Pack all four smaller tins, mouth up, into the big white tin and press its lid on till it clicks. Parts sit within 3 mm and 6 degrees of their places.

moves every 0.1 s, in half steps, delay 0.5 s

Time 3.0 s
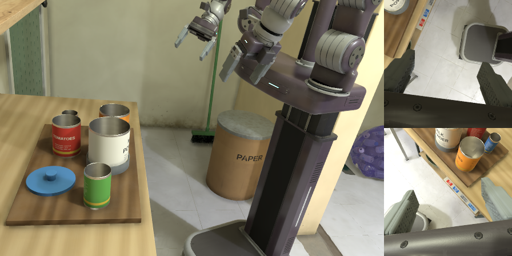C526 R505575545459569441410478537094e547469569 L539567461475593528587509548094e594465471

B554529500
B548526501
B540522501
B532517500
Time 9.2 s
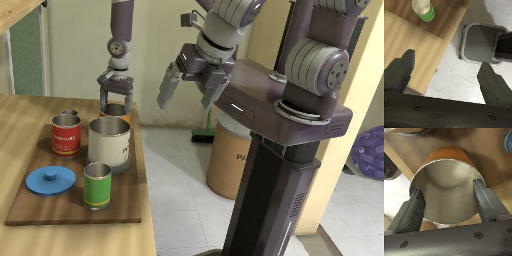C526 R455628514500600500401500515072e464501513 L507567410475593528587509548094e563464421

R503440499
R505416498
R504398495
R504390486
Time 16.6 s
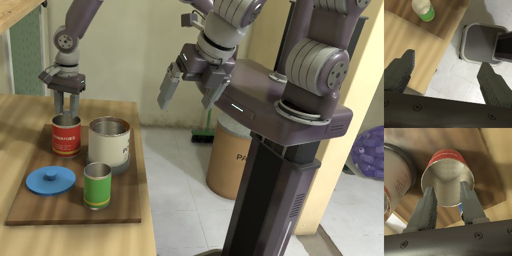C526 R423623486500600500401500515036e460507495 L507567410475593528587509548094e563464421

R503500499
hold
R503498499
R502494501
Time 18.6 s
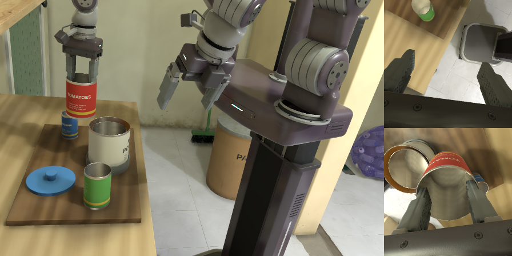C526 R441591482499600500401499515054e483480495 L507567410475593528587509548094e563464421

hold
hold
hold
R504498502
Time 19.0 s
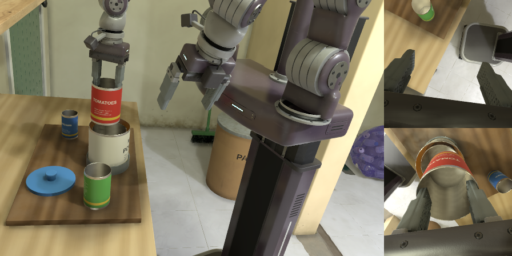C526 R457591478499600500401499515054e492475493 L507567410475593528587509548094e562464421

R504502502
R502520501
R500544500
R498570499
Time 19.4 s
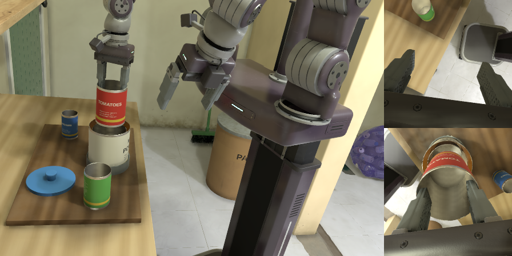C526 R459592477500600500401500515054e492475493 L507567410475593528587509548094e562464421

R500588500
R502596501
R502594501
R502584501
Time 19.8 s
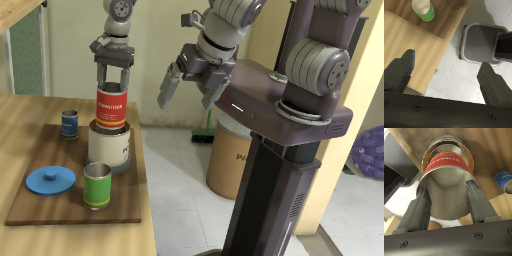C526 R459595477500600500401500515054e491476493 L507567410475593528587509548094e562464421

R502568501
R504544502
R502522501
R503508499
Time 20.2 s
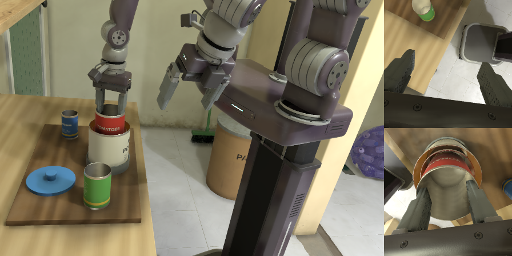C526 R458616477500600501401500515054e477492486 L507567410475593528587509548094e563464421

R503504499
R502502501
hold
hold
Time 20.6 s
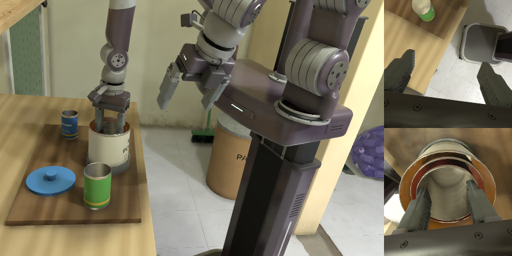C526 R458627477500600500401500515054e472501483 L507567410475593528587509548094e563464421

R502500501500500500490
hold
hold
hold
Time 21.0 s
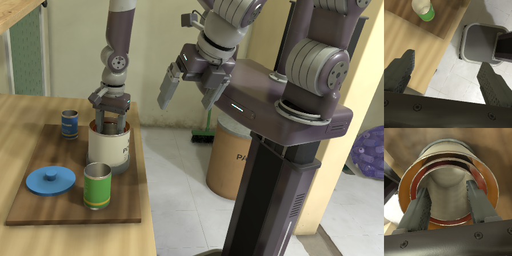C526 R459627477500600500401500515054e471501483 L507567410475593528587509548094e563464421

hold
hold
hold
hold
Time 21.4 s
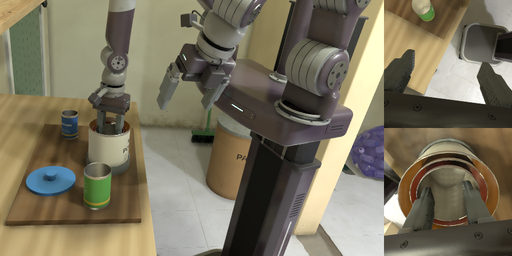C526 R459627477500600500401500515044e471501483 L507567410475593528587509548094e563464421

R499500502
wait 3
R502480501
R502460496e511466505 Le500502500
R504446482
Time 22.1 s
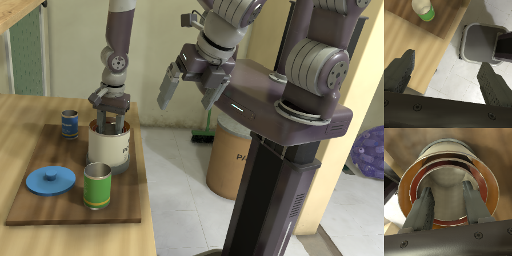C526 R458627477500600500401500515044e471502483 L507567410475593528587509548094e563464421

R507444461500500500474
R508458426
R511480399
R514502385
R513516382498500499500
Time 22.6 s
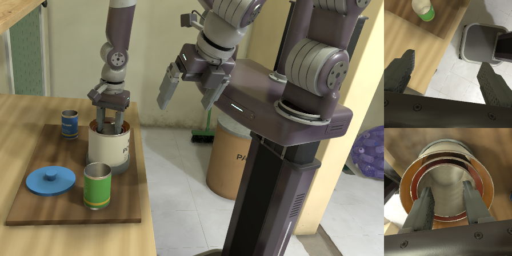C526 R458622477500600500401500515044e474496483 L507567410475593528587509548094e563465421

R512524384
R512530393
R512528413
R509522438
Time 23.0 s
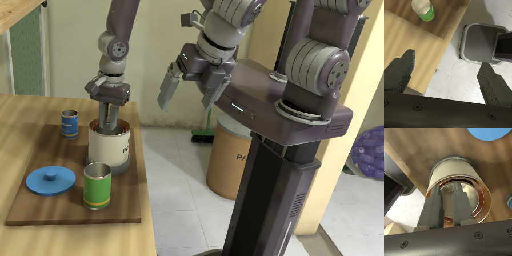C526 R459615463499600501401499515018e480493477 L507567410475593528587509548094e563465421

R504512467
hold
hold
R501498503498500499500
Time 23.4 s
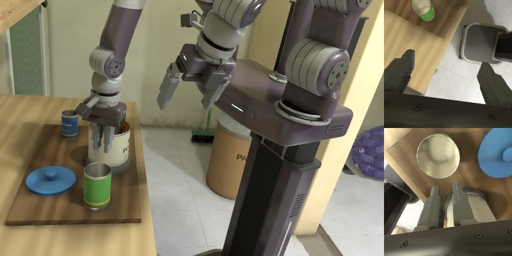C526 R461621437500600501401500515018e484503460 L507567410475593528587509548094e563465421

hold
hold
R496512505
R492528507
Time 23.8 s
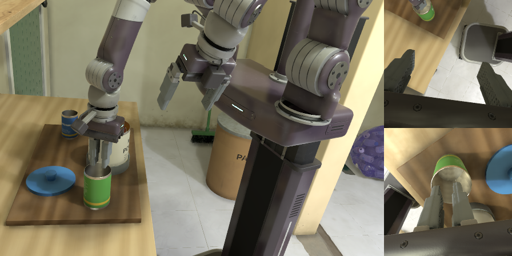C526 R462623431500600501401500515018e485505457 L507567410475593528587509548094e563465421

R494538508
R498536504
R502524501
R502510501500500500521
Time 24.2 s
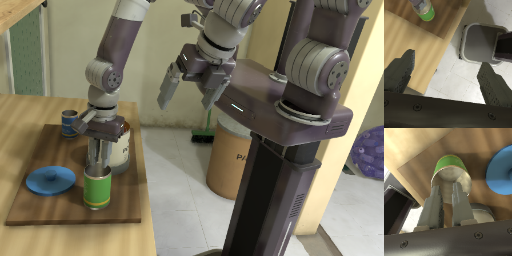C526 R462623431500600500401500515018e484506457 L507567410475593528587509548094e563465421

hold
R501500503
hold
R500498500
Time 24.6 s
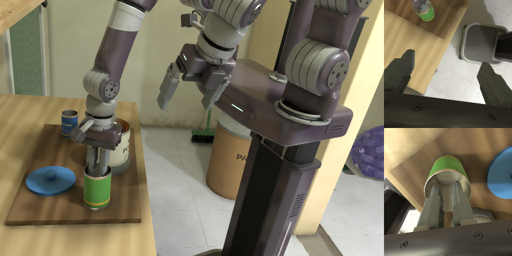C526 R461631432500600500401500515018e482512456 L507567410475593528587509548094e563465421

R500494500
R502488501499500502500
R501466503
R502442505
R500416513
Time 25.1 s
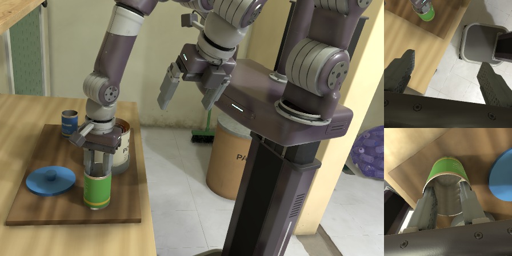C526 R461632432501600500401501515036e482513456 L507567410475593528587509548094e563465421

R500402524
R499398539
R497404554
R497418573
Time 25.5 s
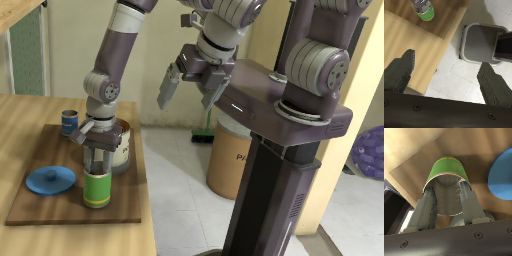C526 R461629432500600500401500515036e483510457 L507567410475593528587509548094e563465421

R496432589
R496450599503500499500
R495466606
R493482609
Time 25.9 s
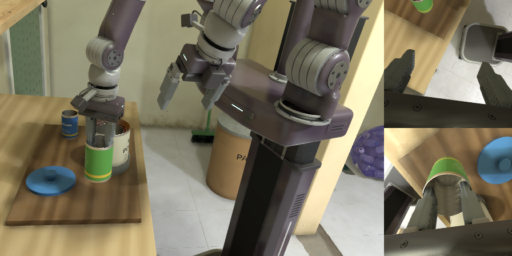C526 R461610436500600499401500515036e487494465 L507567410475593528587509548094e563465421

R495494606
R496502589
R497506563
R499504535
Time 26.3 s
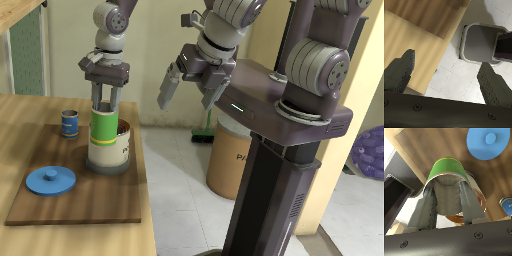C526 R460595456500600499401500515036e491479482 L507567410475593528587509548094e563465421

hold
hold
hold
R502520501
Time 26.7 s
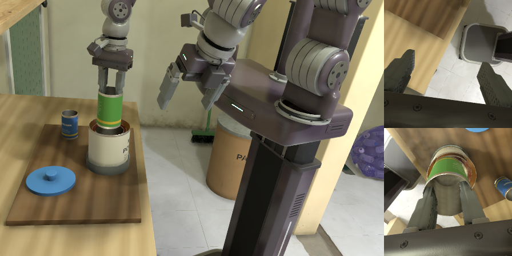C526 R459594473500600499401500515036e491477491 L507567410475593528587509548094e563465421

R501546503
R499570502
R500584500
R502592501
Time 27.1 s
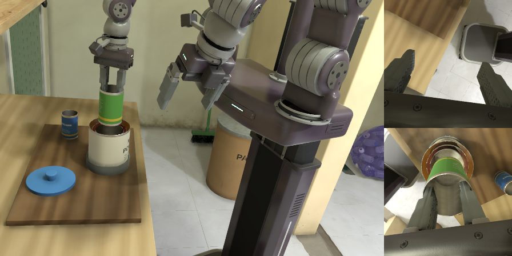C526 R458594477500600500401500515036e490477493 L507567410475593528587509548094e563465421

R502592501
R502582501e449566476 Le500502500
R502568501
R502544501
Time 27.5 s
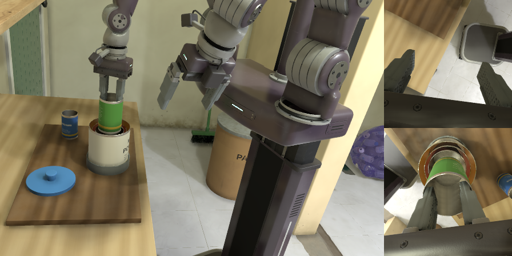C526 R458605478501600500401501515036e481486488 L507567410475593528587509548094e563465421

R502522501
R502508501
R502504501
hold
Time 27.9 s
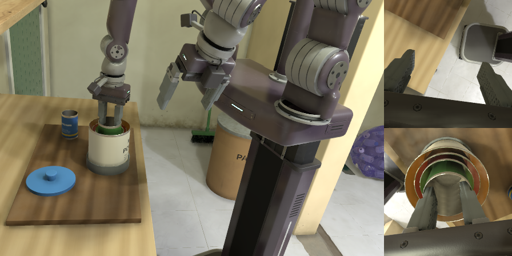C526 R458624478501600500401501515036e471500483 L507567410475593528587509548094e563465421

hold
hold
R502502501500500500490
hold
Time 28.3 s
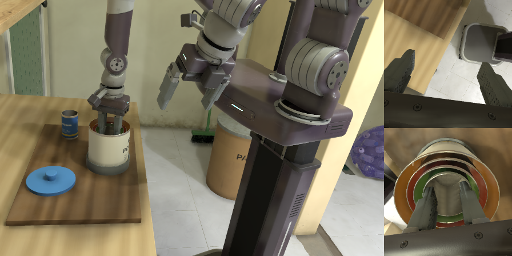C526 R458629478500600500401500515036e469502483 L507567410475593528587509548094e563465421

hold
R502498501499500502500
hold
hold
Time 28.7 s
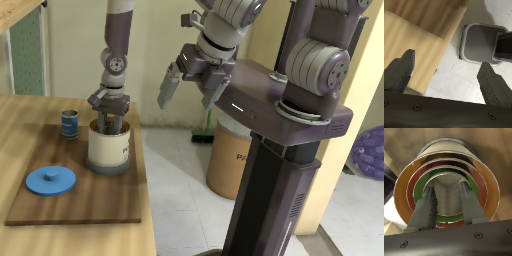C526 R458629478501600500401501515036e469503483 L507567410475593528587509548094e563465421

hold
hold
R500498500
R499496502500500500513
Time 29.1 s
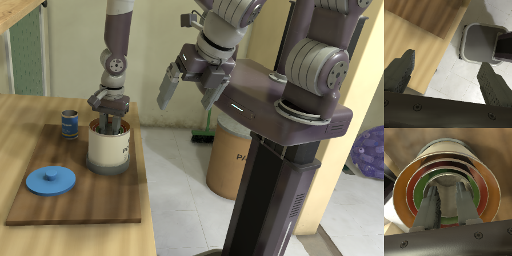C526 R458629478500600500401500515026e469503483 L507567410475593528587509548094e563465421

hold
R502500501
R502500501
R502496501
R502494501
R502492501
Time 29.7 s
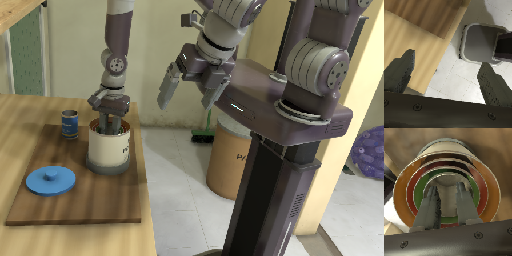C526 R458629478500600500401500515036e469503483 L507567410475593528587509548094e563465421

R503494499
R504496497
hold
hold
hold
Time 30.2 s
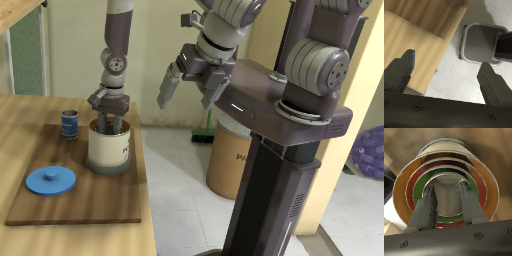C526 R458628478500600500401500515036e470502483 L507567410475593528587509548094e563465421

hold
R503498499
R503502499
R502504501
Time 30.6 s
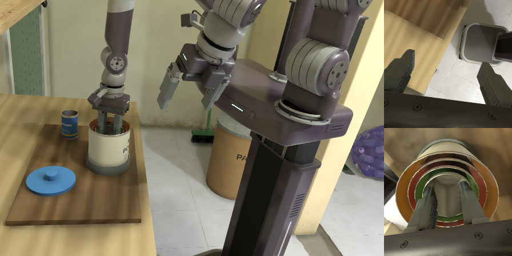C526 R458628477500600500401500515036e470502483 L507567410475593528587509548094e563465421

R502504501
R502504501
hold
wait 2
R502500501500500500490
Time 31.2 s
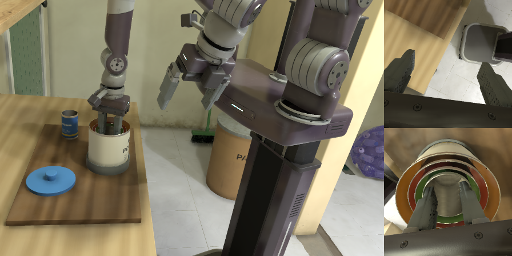C526 R458629477500600500401500515036e470502482 L507567410475593528587509548094e563465421

hold
hold
hold
hold
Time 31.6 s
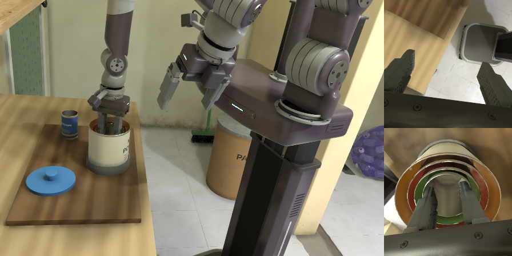C526 R458629477500600500401500515036e470503482 L507567410475593528587509548094e563465421

hold
R502480501
R499460502
R490446513
R475442526
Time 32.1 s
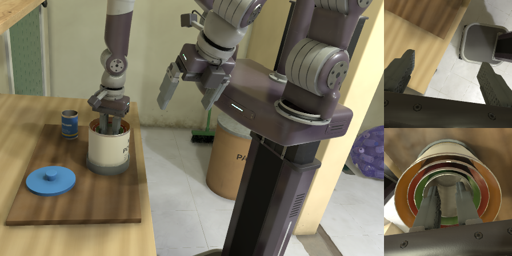C526 R458629477500600500401500515026e469503482 L507567410475593528587509548094e563465421

R450454545
R429472562502500501482
R416492571
R415506573
R415516573
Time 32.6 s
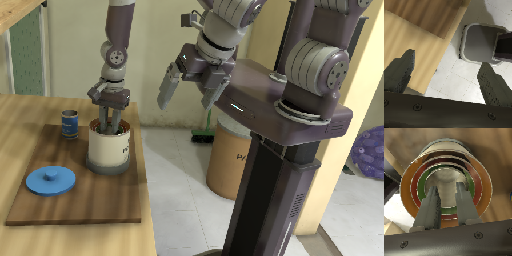C526 R457622478500600500401500515026e472497485 L507567410475593528587509548094e563465421

R418522572
R421528569
R425534567
R440532554
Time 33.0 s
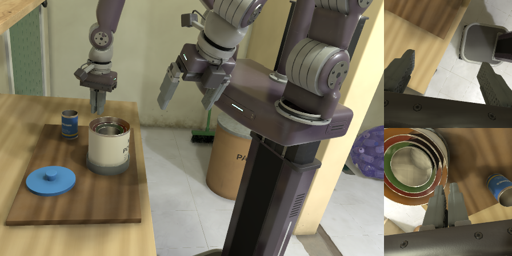C526 R442616491500600499401500515005e467495498 L507567410475593528587509548094e563465421

R459526536
R481514518
R496504505
hold
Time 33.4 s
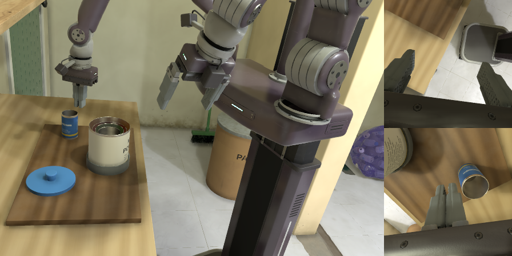C526 R425621505501600499401501515005e459506508 L507567410475593528587509548094e563465421

hold
hold
hold
hold
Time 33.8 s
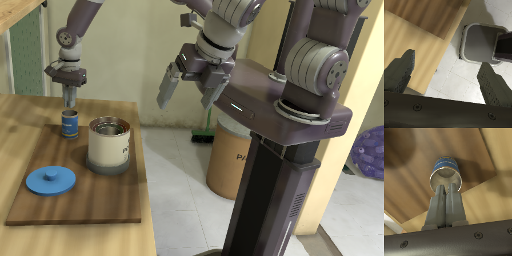C526 R417626512500600499401501515005e456511512 L507567410475593528587509548094e563465421

hold
R503498499
hold
hold
R505514494
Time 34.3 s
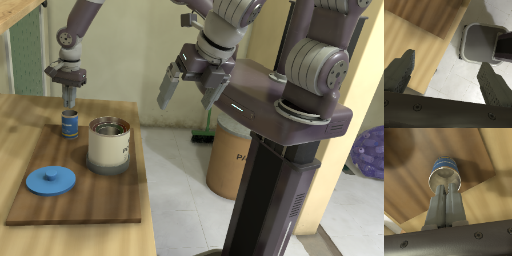C526 R417626512500600500401500515005e456511511 L507567410475593528587509548094e563465421

R507528490
R508538493
R504536495
R503524499
R503510499500500500516
R503502499
R503500499
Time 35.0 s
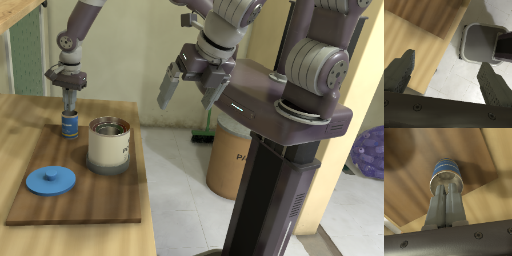C526 R417630511500600500401500515005e455515511 L507567410475593528587509548094e563465421

hold
R502498501
R502496501
R503488499
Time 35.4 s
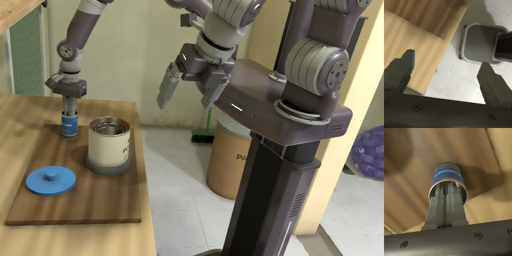C526 R418635510500600500401500515019e454518510 L507567410475593528587509548094e563465421

R505462498
R506436496
R517412488
R530398479
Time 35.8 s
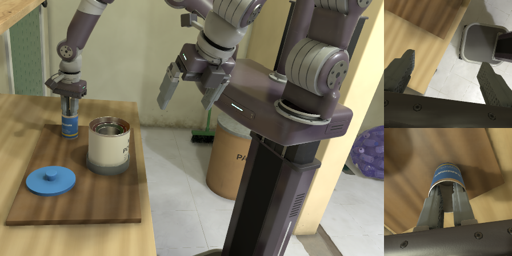C526 R418635510500600500401500515019e454518510 L507567410475593528587509548094e563465421

R545400466
R556408455 L503498499499502502500
R567422445 L503498499495516506500
R577436439 L503498499490536511500
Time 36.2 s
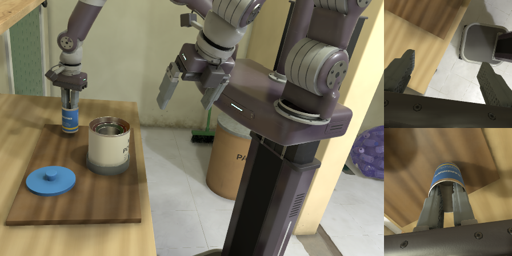C526 R419624509500600500401500515019e458508510 L507567410475593528587509548094e563465421

R587452432 L503500499485558517500
R590466429 L502500501481574522500
R591480428 L502498501479582526500
R588492430 L502498501479582526500
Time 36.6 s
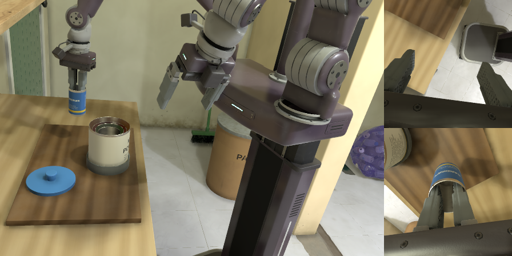C526 R430605501499600500401499515019e470490505 L507567410475593528589511544094e563465421

R574498442 L504498500482566520500
R555502457 L504498502486548516500
R530502479 L501498503494526508500
R511500494
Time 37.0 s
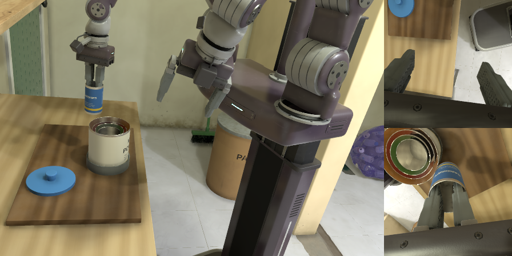C526 R447597486499600501401499515019e483481497 L507567410475593528596528494094e563465421

R503500499498500499500
R502500501 L502500501
hold
hold
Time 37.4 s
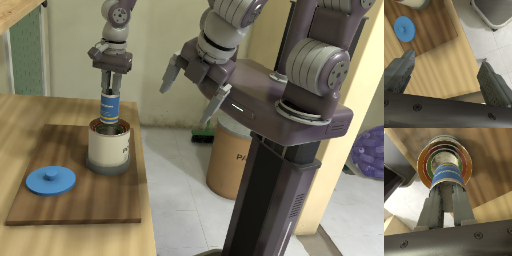C526 R459597477500600501401499515019e488479491 L507567410475593529583536457094e563466421

hold
L504498502
L505496503
hold
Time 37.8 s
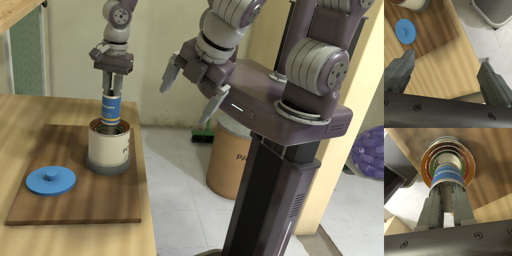C526 R459598477500600500401500515019e488479491 L507567410475592529583536457094e563466421

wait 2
R500518500
R500542500
R500566500
R500582500
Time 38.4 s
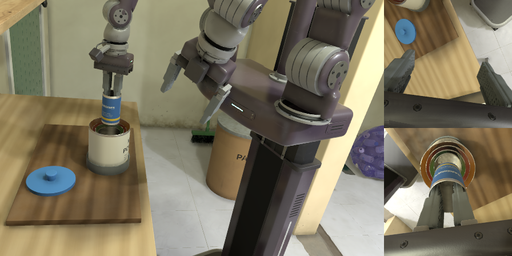C526 R459598477500600500401500515019e488479491 L508567410475593529583536457094e564466421

R500590500
R502590501
R502580501
R504564502
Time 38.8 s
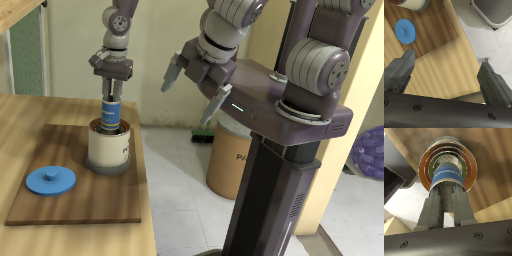C526 R459606477500600500401500515019e483484489 L508567410475592529583536457094e564466421

R504542502
R502522501
R502508501
R502504501
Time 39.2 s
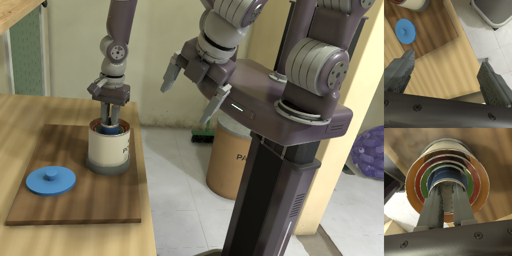C526 R458625477500600501401500515019e472499484 L508567410475593529583536457094e564466421

Re490502498 Le498502499
hold
hold
R502502501500500500491
